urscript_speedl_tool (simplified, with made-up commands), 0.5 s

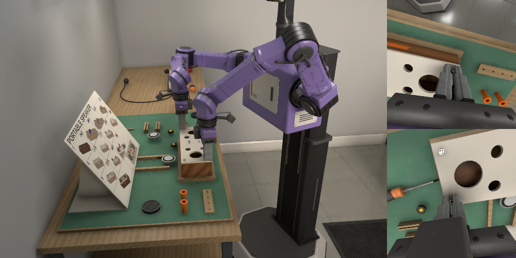R -72 629 1282, 0 100 0, 6 0 -100, 8. L 25 629 1033, 0 100 0, 11 0 -99, 8. Base. Camera 732, -2 45 89, 100 4 0

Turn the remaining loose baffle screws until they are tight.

right: speedl(in_tool([0.000, 0.001, 0.001, 0.00, 0.01, 2.23]), a=5)
right: rq_move(241)
left: speedl(in_tool([-0.002, 0.000, 0.000, 0.01, 0.01, 2.23]), a=5)
left: rq_move(241)
set_base([0.000, 0.000, 0.000])
